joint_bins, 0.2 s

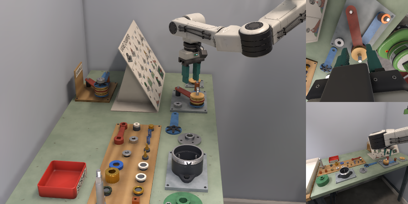R joints -73 77 96 104 -75 -87 2, 734 130 975, 0 0 -100, -57 -82 0, 43. Torso joints 514. Base. Camera 326 1599 1603, 33 -84 -44, -93 -36 0

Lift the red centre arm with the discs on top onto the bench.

128 124 131 126 132 131 129 116 128 128 128 128
